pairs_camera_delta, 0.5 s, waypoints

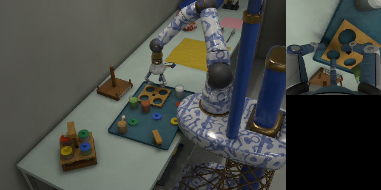R 86 -64 1730, 6 77 63, -42 59 -68, 45, tips 0 -31 136, 26 15 132, -26 15 132. Base. Camera 1927, -7 -77 -63

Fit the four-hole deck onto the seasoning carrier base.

position x=-7 y=+18 z=+13 rotation rx=+0.3 ry=+0.3 rz=-0.9 grip=+3 thumb thumb_x=+0 thumb_y=-1 thumb_z=-3 index index_x=+2 index_y=+1 index_z=+1 middle middle_x=-2 middle_y=+2 middle_z=+1
